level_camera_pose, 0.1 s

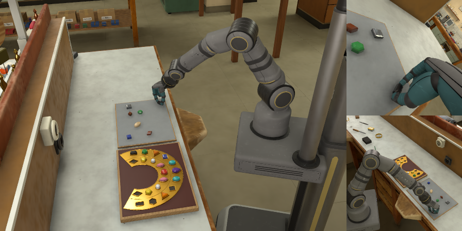R -80 796 1250, 0 100 0, -67 0 74, 10, tips 13 23 104, 13 53 106, 6 37 58. Base. Camera 808, -1 57 82, 100 3 0
R480699563500600500433500574010t500500500i500500500m500500500 B500500500

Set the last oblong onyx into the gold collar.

R480697562500600500433500574000t500507499i501493498m500500497
